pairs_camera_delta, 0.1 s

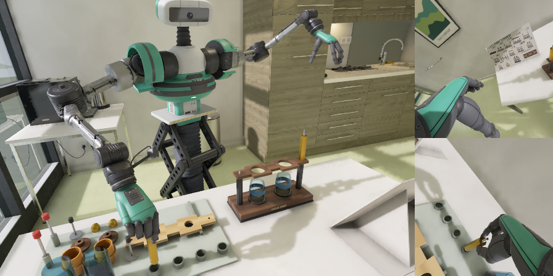R -144 243 575, 5 92 39, 67 26 -70, 7, tips 15 32 124, 16 63 125, 6 44 64, -10 41 57, -21 41 51. L 525 -348 1042, 5 92 38, -61 -28 74, 96, tips 15 12 123, 21 -106 124, 4 -106 125, -13 -107 122, -28 -104 102. Base. Camera 1309, -5 -92 -38

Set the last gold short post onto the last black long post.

R: position x=+20 y=-35 z=+7 rotation rx=+0.0 ry=-0.9 rz=-0.4 grip=-7 thumb thumb_x=+2 thumb_y=+20 thumb_z=-7 index index_x=+3 index_y=-20 index_z=-7 middle middle_x=+0 middle_y=+0 middle_z=+0 ring ring_x=+0 ring_y=+2 ring_z=-1 little little_x=+0 little_y=+1 little_z=-1 | L: position x=+0 y=+0 z=+0 | base forward=+0 left=+0 turn_left=+0.0
